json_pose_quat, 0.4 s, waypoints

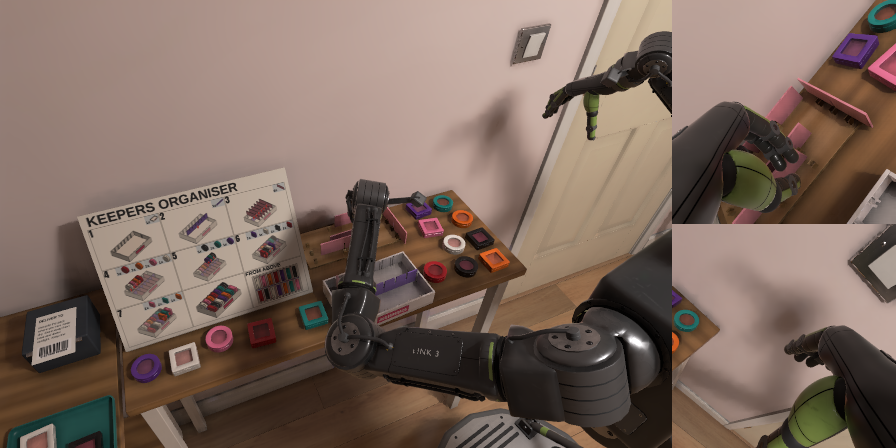R 450 -333 1077, 0 0 -100, 100 0 0, 96, tips 15 -12 123, 21 106 124, 4 106 125, -13 107 122, -28 104 102. L 585 129 867, 0 -2 -100, -86 51 -1, 8, tips 15 -35 124, 23 -59 125, 6 -59 125, -10 -40 66, -22 -39 60. Base. Camera -24 613 1621, 61 -39 -69, -54 -84 -1
{"right": {"position": [0.450, -0.333, 1.077], "rotation": [0.001, -0.707, -0.707, 0.000], "gripper": 0.096, "thumb": [0.015, -0.012, 0.123], "index": [0.021, 0.106, 0.124], "middle": [0.004, 0.106, 0.125], "ring": [-0.013, 0.107, 0.122], "little": [-0.028, 0.104, 0.102]}, "left": {"position": [0.585, 0.129, 0.867], "rotation": [0.005, 0.493, -0.870, 0.008], "gripper": 0.008, "thumb": [0.015, -0.035, 0.124], "index": [0.023, -0.059, 0.125], "middle": [0.006, -0.059, 0.125], "ring": [-0.010, -0.040, 0.066], "little": [-0.022, -0.039, 0.060]}, "base": [0.000, 0.000, 0.000]}

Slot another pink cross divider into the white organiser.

{"left": {"position": [0.637, 0.092, 0.870], "rotation": [-0.004, 0.652, -0.758, -0.003], "middle": [0.006, -0.060, 0.125], "little": [-0.021, -0.039, 0.060]}}
